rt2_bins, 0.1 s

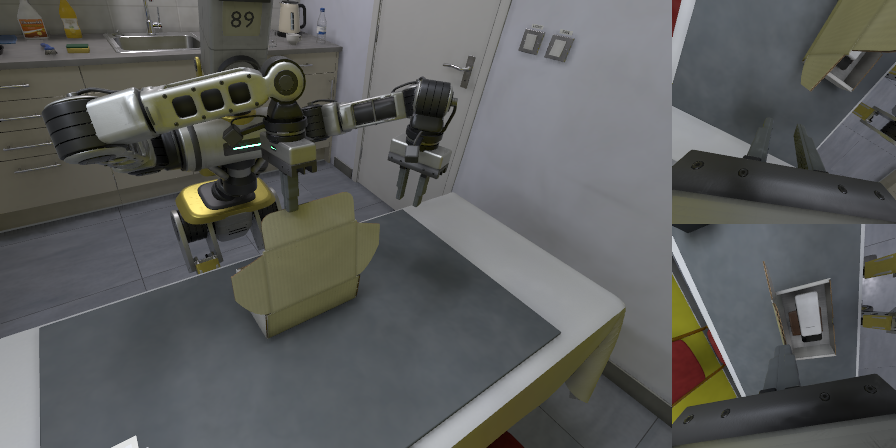R 409 -41 1050, 15 0 -99, -99 -1 -15, 0. L 444 224 1012, 0 -1 -100, -95 -32 0, 30. Base. Camera 890 -298 1412, -64 48 -59, 55 83 8

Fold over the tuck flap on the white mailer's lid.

0 121 128 120 128 128 128 254 128 128 128 128 128 128 185 128 128 128
